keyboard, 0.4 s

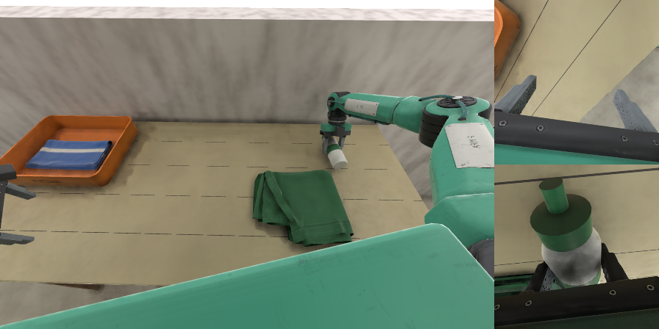R 374 616 556, 4 88 -47, 100 0 9, 57. L -541 443 183, -2 99 17, 43 16 -89, 109. Base. Head -12 52. Camera 656, 0 79 61, 100 0 0

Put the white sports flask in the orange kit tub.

R> r11 w1 i1 x10
